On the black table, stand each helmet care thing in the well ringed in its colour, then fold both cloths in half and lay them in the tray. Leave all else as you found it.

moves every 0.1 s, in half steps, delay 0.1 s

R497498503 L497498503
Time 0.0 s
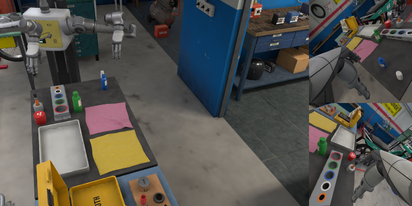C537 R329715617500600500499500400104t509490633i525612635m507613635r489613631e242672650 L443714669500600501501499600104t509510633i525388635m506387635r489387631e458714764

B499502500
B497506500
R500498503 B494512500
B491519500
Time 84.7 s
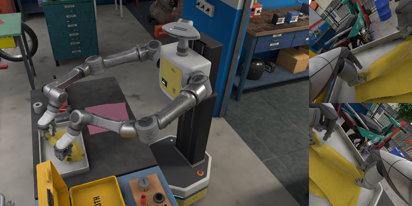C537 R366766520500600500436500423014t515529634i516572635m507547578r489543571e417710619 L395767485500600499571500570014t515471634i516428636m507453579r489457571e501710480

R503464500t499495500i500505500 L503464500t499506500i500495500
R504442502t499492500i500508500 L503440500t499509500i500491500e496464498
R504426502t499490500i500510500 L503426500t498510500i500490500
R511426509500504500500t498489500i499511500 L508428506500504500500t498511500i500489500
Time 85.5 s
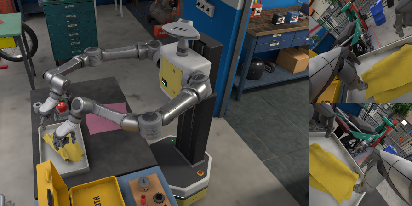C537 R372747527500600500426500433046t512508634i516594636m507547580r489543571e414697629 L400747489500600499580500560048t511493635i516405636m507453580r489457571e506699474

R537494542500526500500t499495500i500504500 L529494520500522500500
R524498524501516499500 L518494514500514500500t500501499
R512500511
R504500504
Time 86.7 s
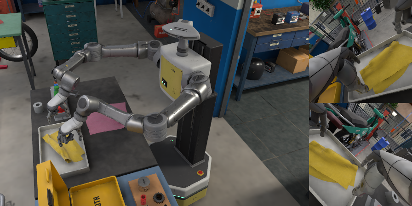C537 R378746533500600500418500443054t511503634i516598636m507547580r489543571e413695635 L404746492500600499586500551053t511497634i516401636m507453580r489457571e510699470

hold
R505498503500502500500
R519500521500504500500
R536504543500508500500 L504498504
R556508566500510500500 L518502524500504500500
R568510579500512500500 L534506547500506500500e510500494
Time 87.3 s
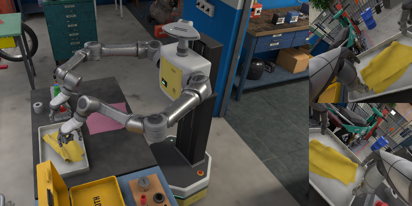C537 R381747537500600500416500446053t511503634i516598636m507547580r489543571e412694639 L404746492500600499586500551053t511497634i516401636m507453580r489457571e510699470

R573512585501514499500 L550510571500508500500
R574512587500516497500 L559512587501510499500
R573512585500516497500 L562516594501512499500
R573512585503514497500 L564516596501514499500
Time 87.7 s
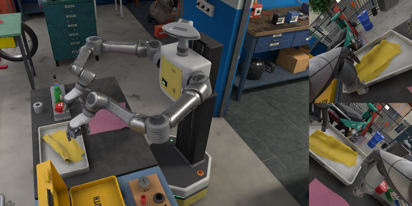C537 R395750554499600499411499454054t511503634i516598636m507547580r489543571e412693654 L413748505500600499589500546053t511497634i516401636m507453580r489457571e512699469

R574514587503514497500 L565516597501514499500e494514505
R574512587503514497500 L565516597501512499500e490516509
R574512587501514499500e507504550 L564516596501512499500e484514512
R573512585501514499500 L565516595501512499500
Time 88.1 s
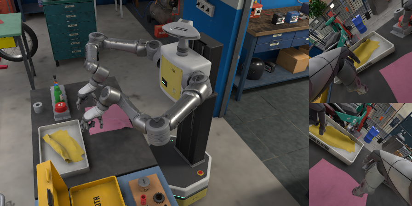C537 R410752572500600499407500464054t511503634i516598636m507547580r489543571e414692666 L426752524499600500593501538053t511497634i516401636m507453580r489457571e512703469

R573512585503516497500 L564514596501512499500
R570512582503514497500 L563514592503512497500
R560510567501512499500 L551512575501510499500
R544508549503508500500 L538510555500508497500
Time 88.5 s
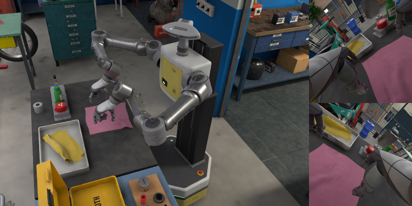C537 R426756591501600499403500474054t511503634i516598636m507547580r489543571e417692678 L441755546500600501596500529053t511497634i516401636m507453580r489457571e506708474

R525504526 L521506530
R509500508501502499500
L503498500
hold
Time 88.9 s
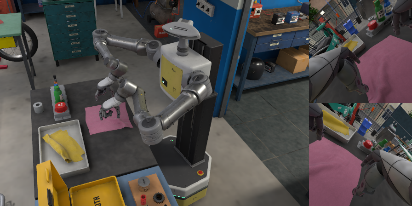C537 R431757596500600499403500477054t511503634i516598636m507547580r489543571e418692679 L444757551501600500596499527053t511497634i516401636m507453580r489457571e504710476

R504502499 L503502500e500498500
R506522500503496500500 L504522499e504512499
R507544499503494500500 L504542499500498500500e506528500
R506558498501494499500 L503556500e507540502
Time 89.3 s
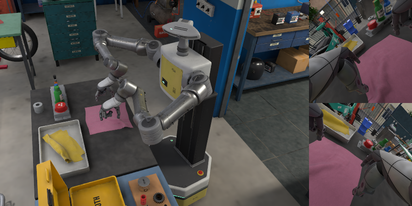C537 R431760596501600501403501476054t511503634i516598636m507547580r489543571e417695678 L444760551501600500596499527053t511497634i516401636m507453580r489457571e505712476

R504558499500496500500 L501558499e508540503
R503544500 L503546500e507534505
R503528500 L503530500e507522499
R503514500 L503514500
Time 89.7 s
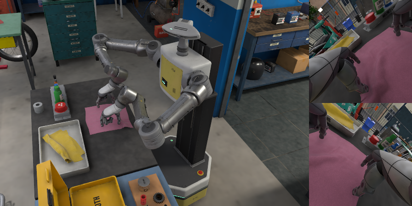C537 R431771596501600501404501474054t511503634i516598636m507547580r489543571e417701678 L444770551501600500596499527053t511497634i516401636m507453580r489457571e506718477

hold
R503502500
L501502499
Rt500502500i500498500 Lt500497501i500501500
R501502499t501505500i501495500 L501502499t501494501i500504500
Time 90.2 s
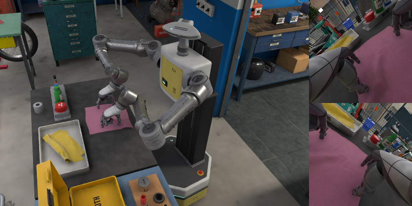C537 R431771596500600501404500474054t511503634i516599635m507547580r489543571e417702678 L444771551500600500596500527053t511497634i516401636m507453580r489457571e506719477

Rt501508500i500491500 Lt502491500i500507500
Rt502511500i501488500 Lt502491500i500511500
Rt502512500i501486500 Lt502491500i500512500
Rt502512500i501486500 Lt502490500i500500501
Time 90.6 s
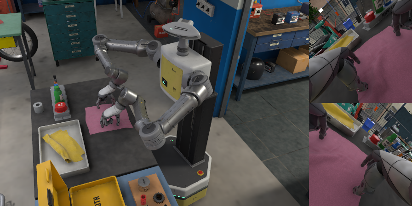C537 R431771596500600501404500474046t512509634i516595635m507547580r489543571e417702678 L444771551500600500596500527044t512489634i516404635m507453580r489457571e506719477

R503504500t502511500i501487500 L503504500t501490500i500498500
Rt501510500i500487500 Lt501491500
R504504502t499498500i500488500 L501504499t501492500
R503504500i500488500
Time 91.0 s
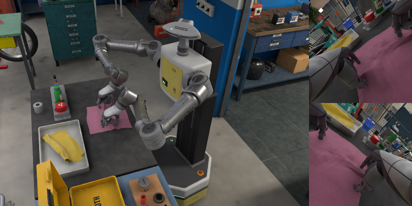C537 R431771596500600501404500474034t513516634i516586635m507547580r489543571e417702678 L444771551501600500596499527037t513482634i516404635m507453580r489457571e506719477

Ri501488500 Lt500497499i501507500r500500499
Ri501487500 Lt500489498i501516500m500500497r500500497
R507506502t500504500i501494499 L501504499t501482496i502523499
Rt501514499i502485497m500500498r500501497 Lt501484497i502523499m500500496r500500497
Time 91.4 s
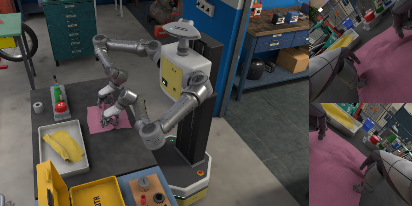C537 R431771595500600500404500474036t512513634i515582636m507547580r489543571e417702678 L444771551500600500596500527029t514476633i516407635m507453578r489457569e506719477

R507506502t501522497i503478495m500500496r500500497 Lt500488497i502522497m500500497r500500497
Rt501522497i503477495r500500497 L507504502501500499500t500490498i502520497m500500497r500500497
R500504500t502521496i502486496m500500497r500500497 Lt500490498i501516497m500500497r500499497
Rt501519496i501492498m500500497r500500497 Lt500491498i501511497m500500497r500499497
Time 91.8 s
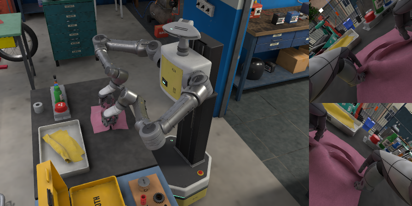C537 R432771596501600501404501474011t515527633i518561631m507547576r489543568e417702678 L444771551500600500596500528002t517460630i518430633m507453574r489457565e506719477

Rt501514497i501494499m500500497r500500497 L501500499t500492498i501510497m500500497r500499497
Rt500509498i501495499m500500497r500501497 Lt500493499i501508498m500500497r500499497
Rt500509498i501493498m500500497r500501497 Lt499494499m500500497
Rt500509498i501492498m500500497r500501497 Lt499493498i500508498m500499498r500499498
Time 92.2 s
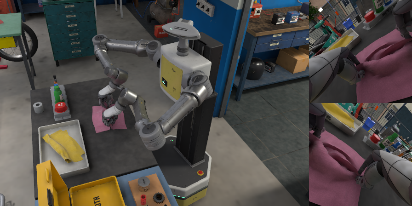C537 R431772596501600501404501474000t517537631i519557631m507547572r489544564e417702678 L444771551500600501596499528000t518453630i518436632m507453570r489455562e506719477

Rt500509498m500500497r500501497 Lt500493498i501509498m500499498r500498499
Rt500511497i501491497m500501498 Lt500493498m500499499
Rt500512497i501490497m500501498r500501499 L503502500t500492497i501509497
Rt500512497m500501499r500501499 Lt500491497i501510497
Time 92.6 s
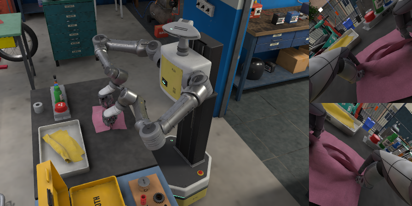C537 R431772596501600501404501474000t516537632i518555632m507548568r489546561e417702678 L444771551500600501596499528000t518453631i518436633m507452568r489453560e506719477

Rt501513496i502489496 L503502500t500491497
R504502502t501514496i502488496 L504500499t500490497i501511497
R504500502t501515495 Lt500490496i501512496
Rt501515495i502488495 L504500499t500489496
R503500500t501517495i502487495 L504498499t500489496i502513496
Rt501517495 Lt500489496
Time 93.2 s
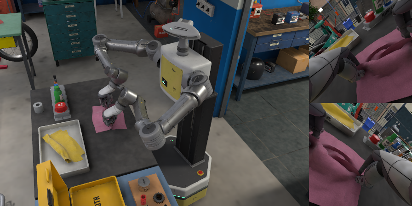C537 R431771596501600500404501474000t516537633i518555633m507548568r489546560e417702678 L444771551500600501596499527000t518453631i517436634m507452568r489453560e506719477

Rt501517495 L501498499t500489496
R504500502t502518494i503485494 Lt500488496i502514495
Rt502518494 Lt500487495
Rt502518494 Lt501487495
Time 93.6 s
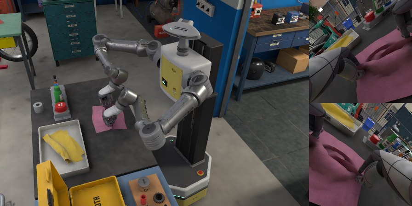C537 R431771596501600501404501474000t517538633i523554634m507548568r489546560e417701678 L444771551501600501596499527000t518452632i517436634m507452568r489453560e506719477

Rt501518494i498485493 Lt501487495i503515495
Rt501518494 Lt501487495
Rt501518494 Lt501487495
Rt501518494 Lt501486495i502516494
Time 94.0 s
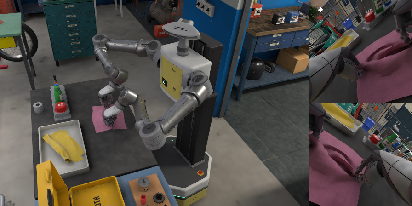C537 R431771596501600501404501474000t517539633i526552634m507548568r489546560e417701678 L444771551501600501596499528000t518452632i518436635m507452568r489453560e506719477

Rt502518494 Lt501486495
R503492497t502518494 L501492501t501486494
R504482496t502518494 L501482501t501486494i503517494
R504474496t502517494 L501472501t501486494
R503466497t501517494 L501466501t501486494
R503454497t501517494 L503456503t501486494i502517493
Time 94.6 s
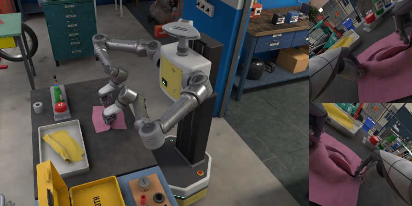C537 R432767595501600501404501474000t517540634i527553634m507548568r489546560e417699678 L444767552501600501596499528000t518452633i518436635m507452568r489453560e505716477

R503446497t501517494 L503448503t501486494e490462501
R503448497t501517494 L501448501t501485494
R503456497t501517494 L501456501t501485494
R503474497t501517494 L503474500t501485494
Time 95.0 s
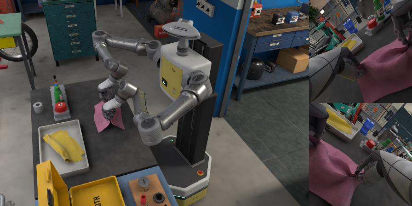C537 R432757595501600501404501474000t517540634i527553634m507548568r489546560e417692678 L444757552500600501596499528000t518452633i517436635m507452568r489453560e504709477

Rt501517493i494485493 Lt501485494
Rt501517493 Lt501486494
Rt502517493i495485493 Lt501486494
R503498500t502518494i496484493 Lt501486494
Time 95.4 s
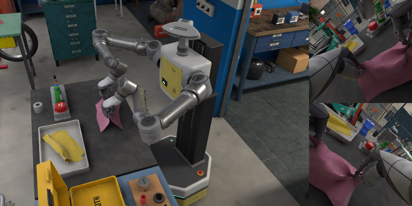C537 R432755595501600501404501474000t517540634i526553635m507548568r489546560e417692678 L444755552501600501596499527000t518452633i517436635m507452568r489453560e504708477

Rt501518493 Lt501486494
Rt502518494i503481492 Lt501486494
Rt502519493i504481492 L503500497t501486494
Rt502520493 Lt501486494
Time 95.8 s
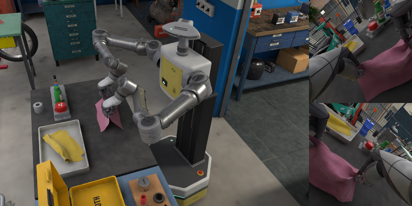C537 R432755595501600501404501474000t517539634i518554635m507548568r489546560e417692678 L444755552501600501596499527000t518452633i517436635m507452568r489453560e504708476

Rt502520493i504481492 Lt501486494
Rt502521493 Lt501486494
Rt502521492i504481491 Lt501486494
R502486493t502522492i504480491 L502486493t501486494
R501462483t502522492 L501462483t501486494
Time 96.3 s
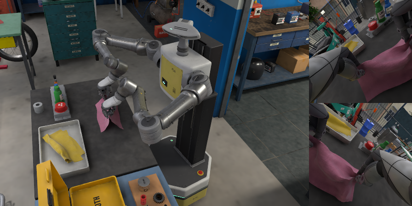C537 R432755595501600501404501474000t517539634i518554635m507548568r489546560e417691677 L444755552501600501596499527000t518452633i517436635m507452568r489453560e504708476

R499440466t502522492 L499438466t501486494
R499424448t502522492 L500424449500498500500t501486494
R496428426500498500500t502522492 L499428429t501486494
R494446409500496500500t502522492 L497446412499496501500t501486494e559456455
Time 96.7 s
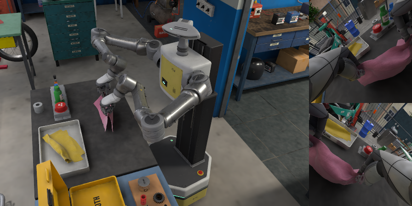C537 R431743587501600501404501474000t517539634i518554635m507548568r489546560e415685667 L444743544501600501596499528000t518452633i517436635m507452568r489453560e510698470

R492470398500494500500t502522492 L496468399499496501500t501486494
R491486390500494503500t502522492 L496486394499496501500t501486494
R491496390499494501500t502522492 L498496392500494500500t501486494
R489500392497494503500t502522492 L495500392499494501500t501486494
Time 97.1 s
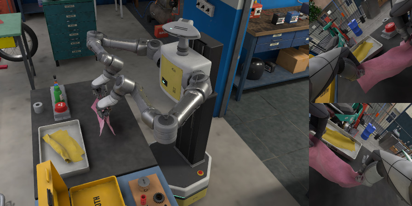C537 R428737565501600502405501470000t517539634i518554635m507548568r489546560e413685647 L442737523500600500595500531000t518452633i517436635m507452568r489453560e525694461

R481504397497494503500t502522492 L486502397499496501500t501486494
R468510403t502522492 L475508405499496501500t501486494
R450520416497496503500t502522492 L455518419t501486494e510508494
R433530434t502522492 L437528435499498501500t501486494e481516506
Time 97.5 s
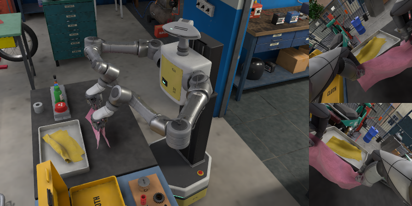C537 R423738544501600501406501467000t517539634i518554635m507548568r489546560e414687631 L438738502500600500594500534000t518452633i517436635m507452568r489453560e534695457

R421534453t502522492 L425532452499498501500t501486494e462520515
R417536467t502522492 L418534465t501486494
R417536472t502522492 L418534474t501486494
R418534474t502522492 L422532476t501486494
